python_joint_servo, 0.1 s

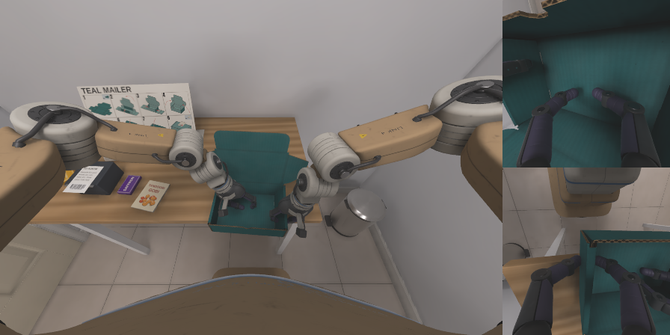R joints 92 16 -116 115 -57 -11 100, 295 -104 896, 1 16 -99, 7 98 17, 17, tips 0 -14 144, 0 19 146. L joints 84 13 -112 94 -43 -1 74, 350 18 883, -3 -41 -91, 7 91 -41, 21, tips 0 17 144, 0 -20 147. Torso joints 572. Base. Head 0 52. Camera 92 0 1435, 62 0 -79, 0 -100 0
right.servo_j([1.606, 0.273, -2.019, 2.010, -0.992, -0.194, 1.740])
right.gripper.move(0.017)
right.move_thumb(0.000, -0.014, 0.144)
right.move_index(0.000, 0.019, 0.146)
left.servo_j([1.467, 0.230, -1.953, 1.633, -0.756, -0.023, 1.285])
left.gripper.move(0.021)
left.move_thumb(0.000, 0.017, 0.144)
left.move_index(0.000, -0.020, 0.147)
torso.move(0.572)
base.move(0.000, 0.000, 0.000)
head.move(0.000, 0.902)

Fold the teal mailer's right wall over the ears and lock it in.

right.servo_j([1.616, 0.279, -2.014, 2.018, -0.997, -0.186, 1.743])
right.gripper.move(0.000)
right.move_thumb(0.000, 0.006, 0.134)
right.move_index(0.000, -0.015, 0.128)
left.servo_j([1.447, 0.231, -1.967, 1.615, -0.745, -0.029, 1.266])
left.gripper.move(0.051)
left.move_thumb(0.000, 0.048, 0.150)
